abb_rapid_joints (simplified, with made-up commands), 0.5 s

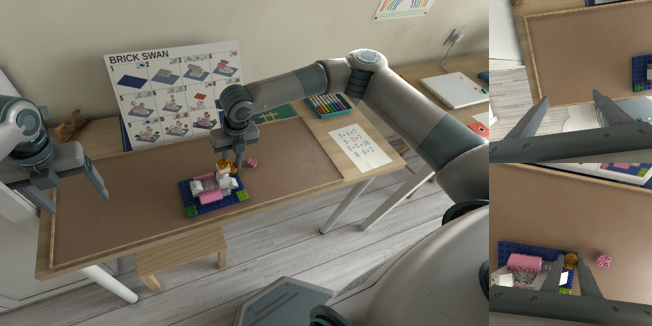R joints 89 14 -97 97 -92 84 91, 578 13 46, 0 0 -100, -14 -99 0, 30. L joints 119 61 -121 102 102 -81 28, 586 418 154, 1 0 -100, -14 -99 0, 100. Torso joints 580. Camera 167 268 713, 49 -36 -80, -50 -86 8
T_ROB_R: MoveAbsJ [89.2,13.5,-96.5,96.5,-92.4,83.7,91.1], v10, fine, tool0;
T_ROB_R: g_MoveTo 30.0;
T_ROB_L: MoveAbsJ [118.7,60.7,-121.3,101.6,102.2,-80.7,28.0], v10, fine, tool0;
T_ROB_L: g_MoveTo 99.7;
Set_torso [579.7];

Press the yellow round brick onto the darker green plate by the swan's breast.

T_ROB_R: MoveAbsJ [88.9,13.4,-96.5,96.0,-92.2,83.6,90.7], v10, fine, tool0;
T_ROB_R: g_MoveTo 19.6;
T_ROB_L: MoveAbsJ [118.7,60.5,-121.3,101.4,102.3,-80.7,27.9], v10, fine, tool0;
